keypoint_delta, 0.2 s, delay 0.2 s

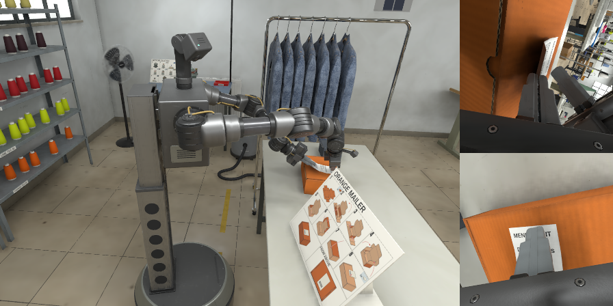R 518 687 1208, 24 89 38, -15 42 -89, 0. L 426 686 1239, 86 50 -15, 49 -87 -8, 0. Base. Camera 795, 1 45 89, 100 -2 0

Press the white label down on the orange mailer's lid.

R499515503501499500502499500 L499503500506488499493513501 B500500500
